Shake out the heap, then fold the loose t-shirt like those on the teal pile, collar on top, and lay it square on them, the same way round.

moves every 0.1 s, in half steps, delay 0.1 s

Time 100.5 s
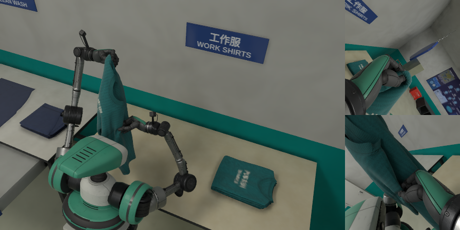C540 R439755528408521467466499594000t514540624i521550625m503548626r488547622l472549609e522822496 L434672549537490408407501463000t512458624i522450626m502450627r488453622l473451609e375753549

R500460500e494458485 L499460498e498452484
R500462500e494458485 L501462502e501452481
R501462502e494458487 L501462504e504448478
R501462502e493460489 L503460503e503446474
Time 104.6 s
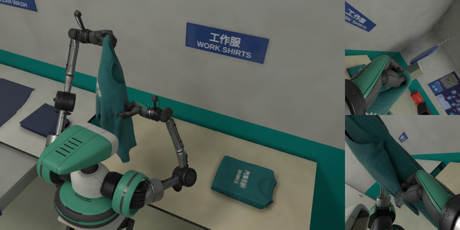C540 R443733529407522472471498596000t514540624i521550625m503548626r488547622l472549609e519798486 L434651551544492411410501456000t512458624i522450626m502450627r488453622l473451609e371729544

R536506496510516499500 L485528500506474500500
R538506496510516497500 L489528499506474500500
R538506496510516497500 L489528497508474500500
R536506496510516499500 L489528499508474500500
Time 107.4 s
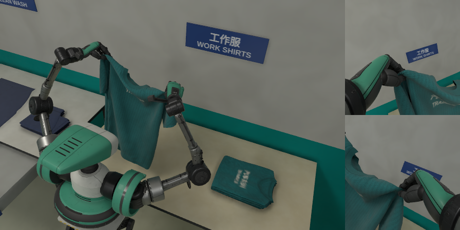C540 R499707538482573566523438575000t514540624i521550626m503548626r488547622l472549609e532764466 L426684574566570528464562431000t513457624i522450626m502450627r488453622l473451609e339738547

R521462515512520474500 L509528510527484515500
R519462516512520474500 L511528511528484517500
R517464516512520474500t507541476i497475487 L513530509528484517500
R517464516512520474500 L515530508529482517500
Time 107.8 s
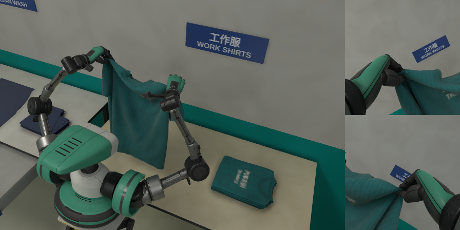C540 R504699541506569572520429567000t514540624i521550626m503548626r488547622l472549609e531759467 L428690578553568550464572440000t513457624i522450626m502450627r488453622l473451609e337739547

R514470513509516479500 L512524507523486515500
R506484507505508488500 L507512502512492507500
hold
L499500498500500500500
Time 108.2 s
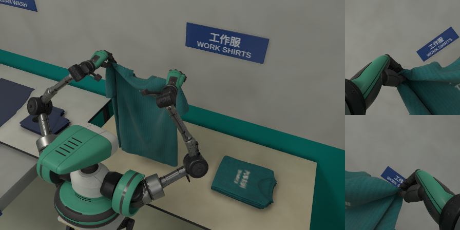C540 R507694544520564574517423562000t514541624i521550626m503548626r488547622l472549609e529755468 L430694579544564563463577448000t513457624i522450626m502450627r488453622l473451609e337740547

hold
hold
hold
hold
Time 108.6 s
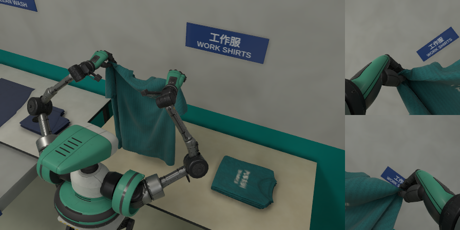C540 R507694544520564574516423562000t514541624i521550626m503548626r488547622l472549609e529755468 L430694579544564563463577447000t513457624i522450626m502450627r488453622l473451609e337740547

hold
hold
hold
hold
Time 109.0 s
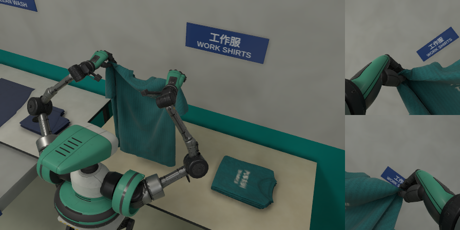C540 R507695544520564574517423562000t514541624i521550626m503548626r488547622l472549609e529755468 L430694579544564563463577447000t513457624i522450626m502450627r488453622l473451609e337740547

hold
hold
hold
hold
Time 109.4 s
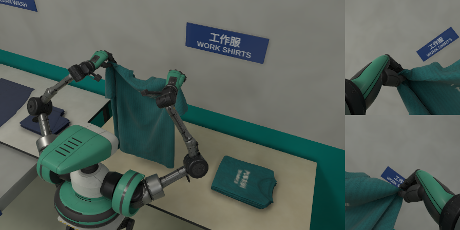C540 R507695544520564574517423562000t514541624i521550626m503548626r488547622l472549609e529755468 L430694579544564563463577447000t513457624i522450626m502450627r488453622l473451609e337740547

hold
hold
hold
hold
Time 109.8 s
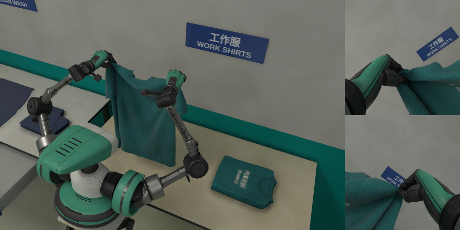C540 R507695544520564574517423562000t514541624i521550626m503548626r488547622l472549609e529755468 L430694579544564563463577447000t513457624i522450626m502450627r488453622l473451609e337740547

hold
hold
hold
hold
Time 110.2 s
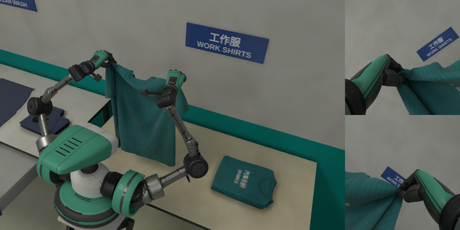C540 R507695544520564574517423562000t514541624i521550626m503548626r488547622l472549609e529755468 L430694579544564563463577447000t513457624i522450626m502450627r488453622l473451609e337740547

hold
hold
hold
hold
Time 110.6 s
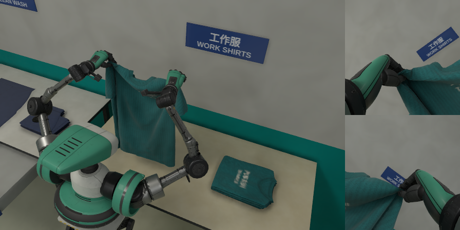C540 R507695544520564574517423562000t514541624i521550626m503548626r488547622l472549609e529755468 L430694579544564563463577447000t513457624i522450626m502450627r488453622l473451609e337740547

hold
hold
hold
hold
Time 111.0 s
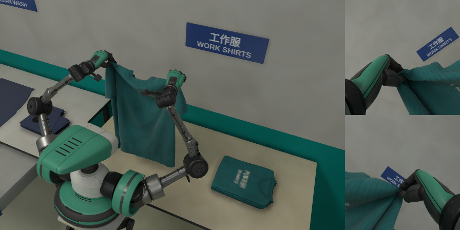C540 R507695544520564574517423562000t514541624i521550626m503548626r488547622l472549609e529755468 L430694579544564563463577447000t513457624i522450626m502450627r488453622l473451609e337740547

hold
hold
hold
hold
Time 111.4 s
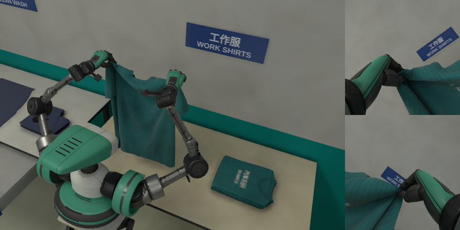C540 R507695544520564574517423562000t514541624i521550626m503548626r488547622l472549609e529755468 L430694579544564563463577447000t513457624i522450626m502450627r488453622l473451609e337740547

hold
hold
hold
hold
hold
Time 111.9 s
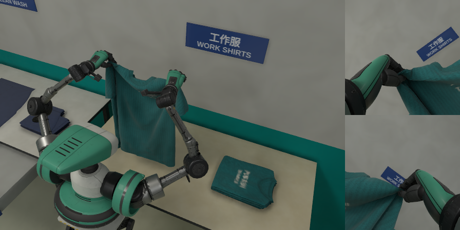C540 R507695544520564574517423562000t514541624i521550626m503548626r488547622l472549609e529755468 L430694579544564563463577447000t513457624i522450626m502450627r488453622l473451609e337740547

hold
hold
hold
hold
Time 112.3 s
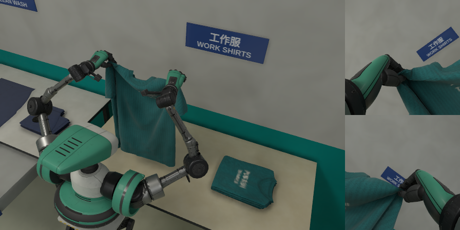C540 R507695544520564574517423562000t514541624i521550626m503548626r488547622l472549609e529755468 L430694579544564563463577447000t513457624i522450626m502450627r488453622l473451609e337740547

hold
hold
hold
hold
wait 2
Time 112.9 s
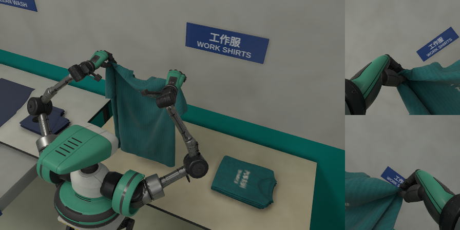C540 R507695544520564574517423562000t514541624i521550626m503548626r488547622l472549609e529755468 L430694579544564563463577447000t513457624i522450626m502450627r488453622l473451609e337740547

hold
hold
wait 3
R504504491500502500500 L491504496
R507512481498502501500 L484512494499498502500
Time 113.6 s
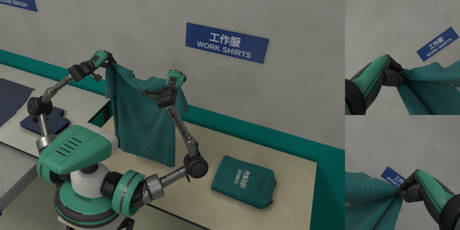C540 R507695544520564574517423562000t514541624i521550626m503548626r488547622l472549609e529755468 L430694579544564563463577447000t513457624i522450626m502450627r488453622l473451609e337740547

R506514478496502501500 L479514491497496503500
R506514478496504501500 L478514489496496501500
R509514479 L479514491496496501500
R511498489502502499500 L486498502500496500500
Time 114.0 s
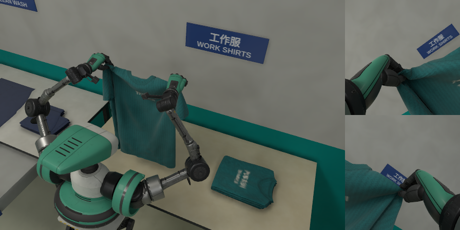C540 R509698539522566572519425563000t514541624i521550626m503548626r488547622l472549609e531757466 L425698577542566563464575445000t513457624i522450626m502450627r488453622l473451609e333741547

R527414538519502495500 L511414547518498489500e529476498
R542336584539502489500 L534338588534500480500e566454500
R531372575530500490500 L530372573529500484500
R509466525509500495500t507541475 L509466525509498495500
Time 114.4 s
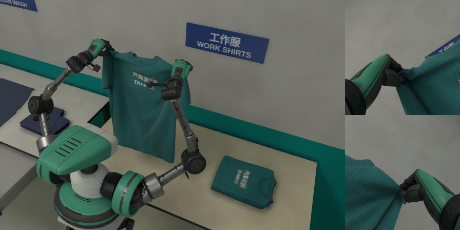C540 R515677549525553581516415550000t514541624i521550626m503548626r488547622l472549609e527751471 L429677588546553571471585455000t513457624i522450626m502450627r488453622l473451609e339737546

R479584452483502505500 L479584452486500510500
R458658401466502511500e551564430 L458658401470500519500e420548495
R466626420471500508500 L466626420473500516500
R489534474490500503500 L489534474491500507500
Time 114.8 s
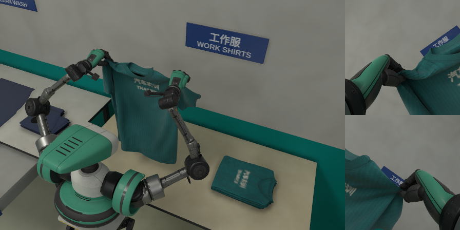C540 R510697539523564573519423561000t514541624i521550626m503548626r488547622l472549609e530756466 L424697578542564564465577446000t513457624i522450626m502450627r488453622l473451609e334741546

R522414550517498495500 L522414550514500492500
R544340600535498490500 L544340600532500481500e578452506
R534376580528500490500 L534376580525500485500
R510466522509502495500 L508466523509498495500
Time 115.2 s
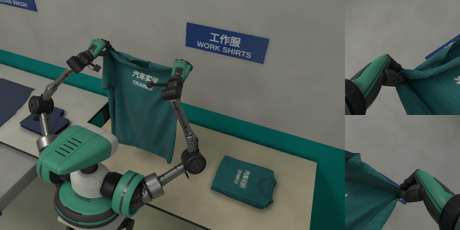C540 R515677549524553581515415551000t514541624i521550626m503548626r488547622l472549609e527751471 L429677589546553571471585455000t513457624i522450626m502450627r488453622l473451609e340737546

R476580444485502504500 L474578445486500508500
R455656396466500511500e551564430 L455654396470500519500e420548495
R465626418471500508500 L463626419476500517500e438536492
R492536477488500503500 L490536478491500507500e484506496
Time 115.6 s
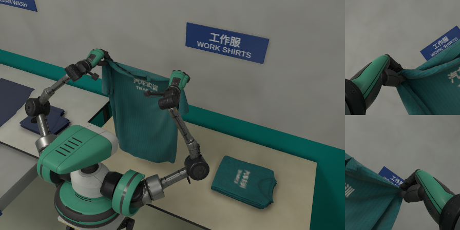C540 R510697538523564574519423561000t514541624i521550626m503548626r488547622l472549609e530756466 L424696578542564565465577446000t513457624i522450626m502450627r488453622l473451609e334740546

R523414554515500496500 L523416554514500492500e540472503
R544338600537500490500 L544340600530500481500e579454507
R534374578528500490500 L534376578525500485500e563464503
R510464520510500497500 L508466521509500493500
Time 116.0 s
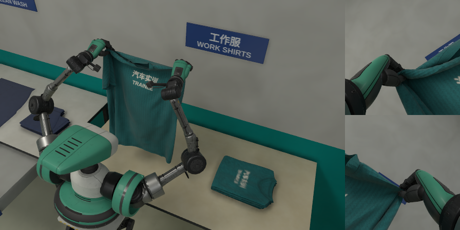C540 R515677550525553581516415551000t514541624i521550626m503548626r488547622l472549609e527751471 L429677589546554571471584455000t513457624i522450626m502450627r488453622l473451609e340737546

R476582444485500506500 L474580445486500508500
R455658396465502510500 L455654398470500519500e422546494
R466626420471502506500 L466626422476498517500
R487550468 L486552471488498509500
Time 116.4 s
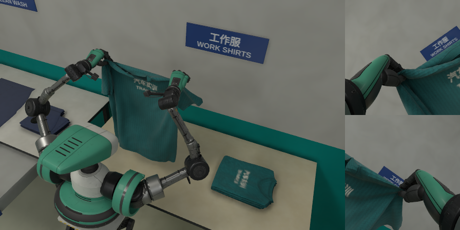C540 R510697538523564573519423561000t514541624i521550626m503548626r488547622l472549609e530756466 L424696578542564564465577446000t513457624i522450626m502450627r488453622l473451609e334741546

R501510502
hold
hold
R499496496498500501500
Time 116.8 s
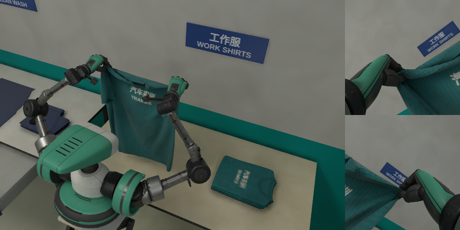C540 R510700538523566571519425563000t514541624i521550626m503548626r488547622l472549609e532759464 L423700578540567563464574444000t513457624i522449626m502450627r488453622l473451609e331742546

hold
hold
R500500500 L500500500
hold
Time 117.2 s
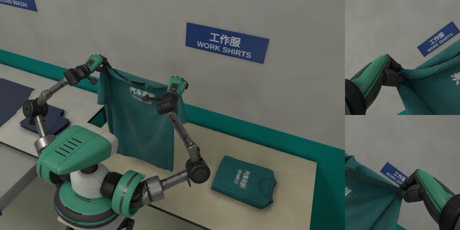C540 R509699537522567571519426564000t514541624i521550626m503548626r488547622l472549609e532758464 L423699576540567563464574444000t513457624i522449626m502450627r488453622l473451609e331742546

hold
hold
hold
hold
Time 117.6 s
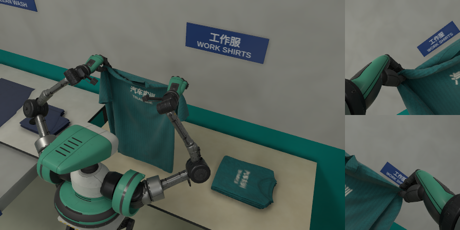C540 R509700537522567571520426564000t514541624i521550626m503548626r488547622l472549609e532758464 L423699577540567563464574444000t513457624i522449626m502450627r488453622l473451609e331742546

hold
hold
hold
hold
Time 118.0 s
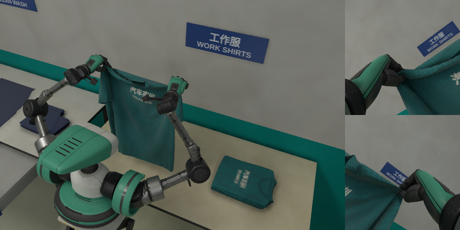C540 R509699537522567571520426564000t514541624i521550626m503548626r488547622l472549609e532758464 L423699577540567563464574444000t513457624i522449626m502450627r488453622l473451609e331742546

hold
hold
hold
hold
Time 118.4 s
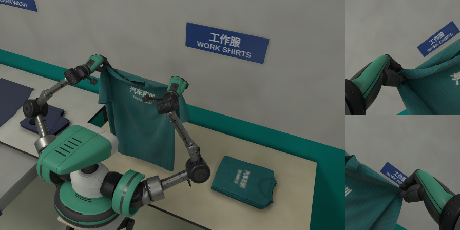C540 R509699537522567571520426564000t514541624i521550626m503548626r488547622l472549609e532758464 L423699577540567563464574444000t513457624i522449626m502450627r488453622l473451609e331742546

hold
hold
hold
hold
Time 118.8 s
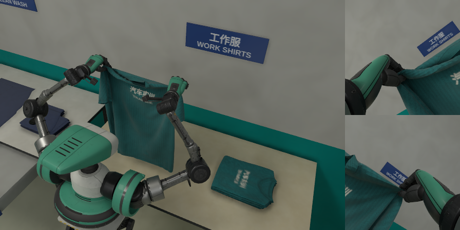C540 R509699537522567571520426564000t514541624i521550626m503548626r488547622l472549609e532758464 L423699577540567563464574444000t513456624i522449626m502450627r488453622l473451609e331742546

hold
hold
hold
hold
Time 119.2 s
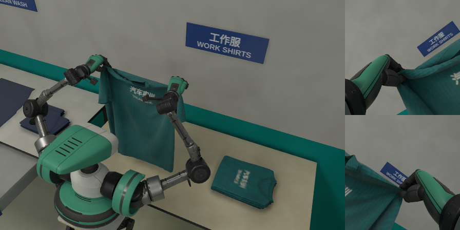C540 R509699537522567571520426564000t514541624i521550626m503548626r488547622l472549609e532758464 L423699577540567563464574444000t513456624i522449626m502450627r488453622l473451609e331742546

hold
hold
hold
hold
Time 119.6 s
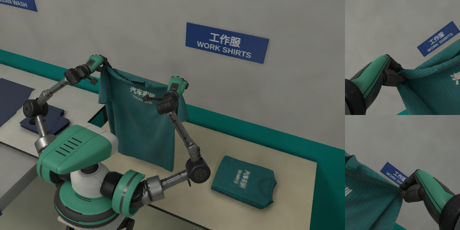C540 R509699537522567571520426564000t514541624i521550626m503548626r488547622l472549609e532758464 L423699577540567563464574444000t513456624i522449626m502450627r488453622l473451609e331742546

hold
hold
hold
hold
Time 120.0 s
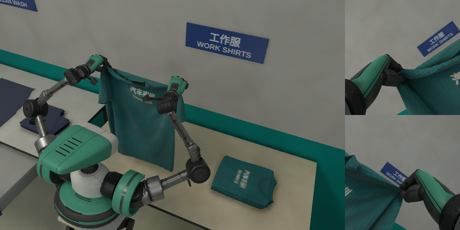C540 R509699537522567571520426564000t514541624i521550626m503548626r488547622l472549609e532758464 L423699577540567563464574444000t513456624i522449626m502450627r488453622l473451609e331742546

hold
hold
hold
hold
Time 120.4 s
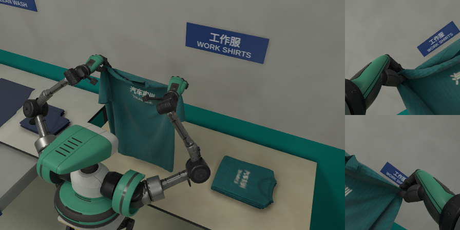C540 R509699537522567571520426564000t514541624i521550626m503548626r488547622l472549609e532758464 L423699577540567563464574444000t513456624i522449626m502450627r488453622l473451609e331742546

hold
hold
hold
hold
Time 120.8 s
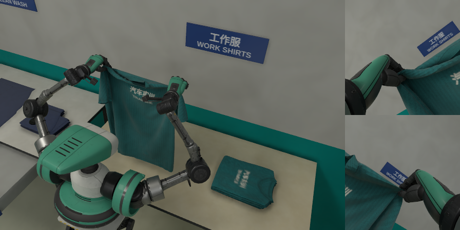C540 R509699537522567571520426564000t514541624i521550626m503548626r488547622l472549609e532758464 L423699577540567563464574444000t513456624i522449626m502450627r488453622l473451609e331742546

hold
hold
hold
hold
hold
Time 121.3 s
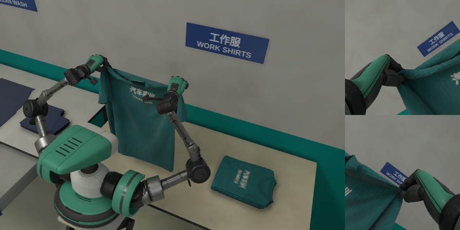C540 R509699537522567571520426564000t514541624i521550626m503548626r488547622l472549609e532758464 L423699577540567563464574444000t513456624i522449626m502450627r488453622l473451609e331742546

hold
hold
hold
hold
hold
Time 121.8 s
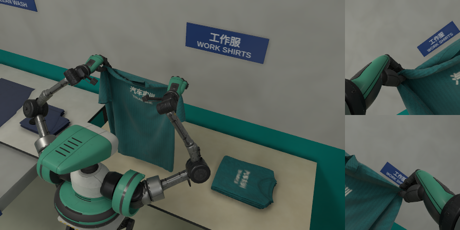C540 R509699537522567571520426564000t514541624i521550626m503548626r488547622l472549609e532758464 L423699577540567563464574444000t513456624i522449626m502450627r488453622l473451609e331742546

hold
hold
hold
hold
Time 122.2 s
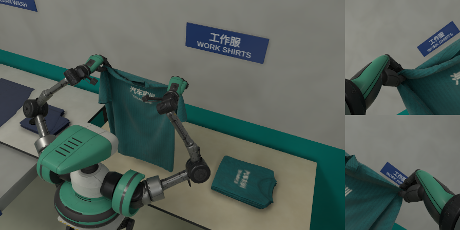C540 R509699537522567571520426564000t514541624i521550626m503548626r488547622l472549609e532758464 L423699577540567563464574444000t513456624i522449626m502450627r488453622l473451609e331742546

hold
hold
hold
hold
hold
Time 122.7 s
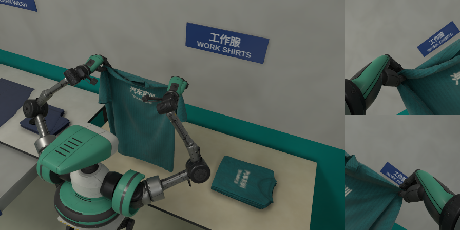C540 R509699537522567571520426564000t514541624i521550626m503548626r488547622l472549609e532758464 L423699577540567563464574444000t513456624i522449626m502450627r488453622l473451609e331742546

hold
hold
hold
hold
B500500498
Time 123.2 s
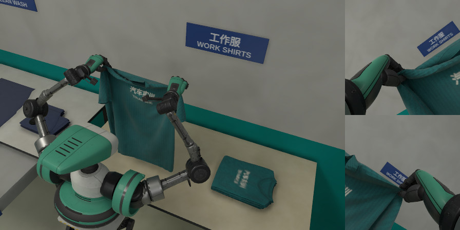C540 R509699537522567571520426564000t514541624i521550626m503548626r488547622l472549609e532758464 L423699577540567563464574444000t513456624i522449626m502450627r488453622l473451609e331742546

B500500489
B499499475
B498498461
B498498449
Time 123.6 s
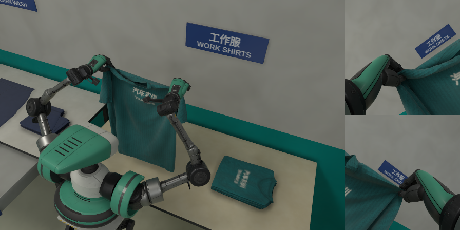C540 R513699532526567570523426563000t514541624i521550626m503548626r488547622l472549609e532758460 L429699576543567560461574445000t513456624i522450626m502450627r488453622l473451609e334742548

B497498438
B497497430
B497497426
B497497425
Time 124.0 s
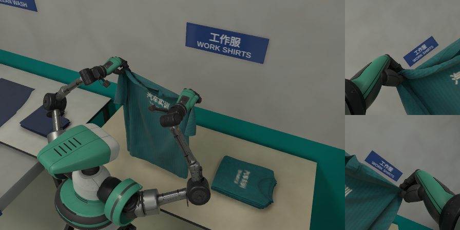C540 R525699510538567564534426558000t514541624i521550626m503548626r488547622l472549609e530758437 L451699569553567551451574454000t512456624i522450626m502450627r488453622l473451609e351742559

B496497427
B497497432
B498498441
B498498452
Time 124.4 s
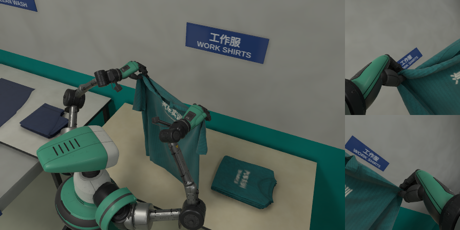C540 R534699483551567555545426549000t514541624i521550626m503548626r488547622l472549609e523758410 L473699556563567539443574465000t512457624i522450626m502449627r488453622l473451609e374742567

B498499465
B499499480
hold
hold
